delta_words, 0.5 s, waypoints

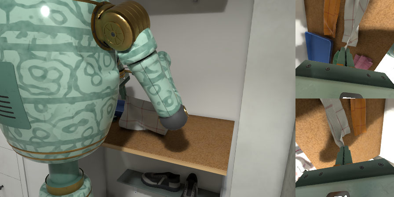R 80 272 972, 14 93 33, 40 -36 85, 2. L -118 267 1065, 16 94 31, -40 35 -85, 2. Base. Camera 440, 0 25 97, 100 -1 0

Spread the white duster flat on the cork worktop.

R left 17 down 40 near 36 tipnear 4 tipleft 2 open 1 L left 18 down 41 near 38 tipnear 4 tipleft 2 open 1 B500500500
